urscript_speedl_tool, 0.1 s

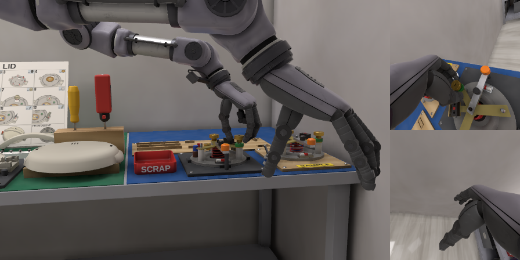R 151 140 492, 0 100 0, 95 0 -30, 96, tips 15 -12 123, 26 105 124, 5 106 125, -16 106 122, -40 102 103. L 105 187 987, 0 100 1, -88 -1 47, 28, tips 15 -25 124, 22 -69 125, 5 -68 125, -11 -40 66, -27 -38 59. Base. Camera 253, 0 17 99, 100 1 0

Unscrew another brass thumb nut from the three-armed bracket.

speedl(in_tool([0.000, 0.000, 0.000, 0.00, 0.00, 0.00]), a=5) # right
rq_move(0) # right
set_thumb([0.000, 0.000, 0.000]) # right
set_index([0.000, 0.000, 0.000]) # right
set_middle([0.000, 0.000, 0.000]) # right
set_ring([0.000, 0.000, 0.000]) # right
set_little([0.000, 0.000, 0.000]) # right
speedl(in_tool([0.002, 0.004, 0.001, -0.01, -0.03, 1.88]), a=5) # left
rq_move(179) # left
set_thumb([0.000, 0.000, 0.000]) # left
set_index([0.000, 0.000, 0.000]) # left
set_middle([0.000, 0.000, 0.000]) # left
set_ring([0.000, 0.000, 0.000]) # left
set_little([0.000, 0.000, 0.000]) # left
set_base([0.000, 0.000, 0.00])
